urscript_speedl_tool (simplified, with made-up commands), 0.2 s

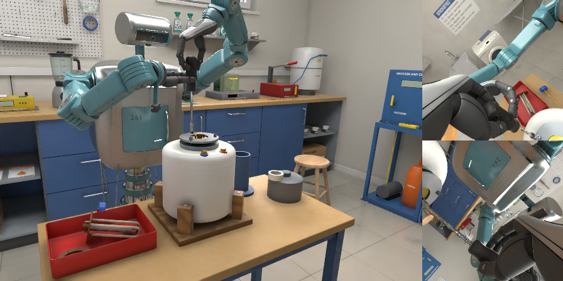R -67 54 920, 86 3 51, -51 0 86, 26, tips 15 29 125, 21 68 125, 4 72 125. L -59 15 928, 0 100 -1, 86 0 51, 22, tips 15 -28 124, 21 -67 125, 4 -64 125. Base. Camera 1243, 1 26 97, 100 -3 0

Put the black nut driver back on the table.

right: speedl(in_tool([0.000, 0.000, 0.000, 0.00, 0.00, 0.00]), a=5)
right: rq_move(233)
right: set_thumb([0.008, 0.060, -0.024])
right: set_index([-0.005, -0.042, -0.017])
right: set_middle([0.000, -0.026, -0.010])
left: speedl(in_tool([0.000, 0.000, 0.000, 0.00, 0.00, 0.00]), a=5)
left: rq_move(236)
left: set_thumb([0.000, 0.000, 0.000])
left: set_index([0.000, 0.000, 0.000])
left: set_middle([0.000, 0.000, 0.000])
set_base([0.000, 0.000, 0.00])
